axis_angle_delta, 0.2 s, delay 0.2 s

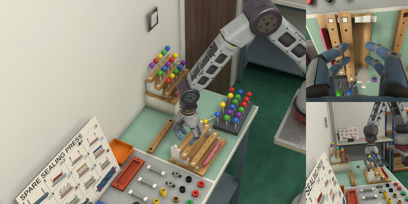R 673 349 101, 0 1 -100, 100 -6 0, 36, tips 19 -26 146, 18 26 147, -18 26 146, -18 -26 146. Base. Camera 158 1352 1350, 41 -61 -68, -86 -51 -7

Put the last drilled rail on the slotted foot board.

position: 8.8 0.0 -1.3; rotation: -0.25 0.17 0.95 2.4; gripper: 3.6; thumb: 0.0 -0.1 0.0; index: 0.0 0.0 0.0; middle: 0.0 0.0 0.0; ring: 0.0 0.0 0.0
base: 0.0 0.0 0.0
